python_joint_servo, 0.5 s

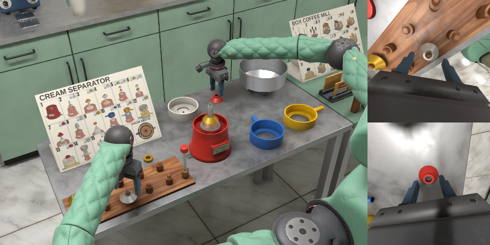R joints 103 20 -112 64 -71 80 -53, 992 -108 50, 0 0 -100, 100 5 0, 50. L joints 96 80 -90 120 -87 94 -11, 613 482 72, 0 0 -100, -78 -63 0, 70. Torso joints 461. Base. Camera -320 736 1046, 71 -36 -60, -48 -88 -3
right.servo_j([1.805, 0.357, -1.953, 1.117, -1.244, 1.396, -0.928])
right.gripper.move(0.050)
left.servo_j([1.677, 1.400, -1.570, 2.095, -1.514, 1.648, -0.196])
left.gripper.move(0.070)
torso.move(0.461)
base.move(0.000, 0.000, 0.000)

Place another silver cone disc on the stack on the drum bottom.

left.servo_j([1.663, 1.401, -1.574, 2.096, -1.526, 1.634, -0.196])
